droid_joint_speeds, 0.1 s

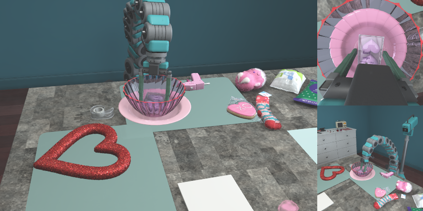R joints 24 6 10 12 -26 33 27, 438 -399 797, 9 -22 -97, -91 -41 0, 80. Torso joints 199. Camera 1049 -1267 1393, -49 72 -50, 82 57 1

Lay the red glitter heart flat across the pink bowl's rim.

[-0.08, 0.03, -0.06, -0.18, 0.04, 0.20, -0.14, 0.00, 0.000]
